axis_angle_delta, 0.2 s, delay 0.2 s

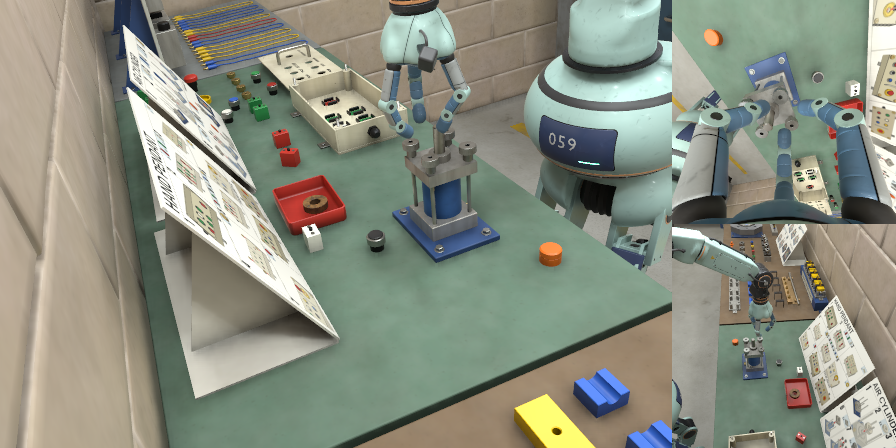R 476 -30 204, 0 0 -100, 30 -96 0, 37, tips 0 -27 146, 23 13 146, -22 14 146. Base. Camera 1046 455 546, -52 -65 -55, -71 69 -15

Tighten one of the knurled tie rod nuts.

position: 0.7 -3.9 0.4; rotation: -0.06 0.11 -0.99 0.4; gripper: 12.1; thumb: 0.0 -4.2 0.0; index: 3.6 2.1 0.0; middle: -3.7 2.1 0.0
base: 0.0 0.0 0.0
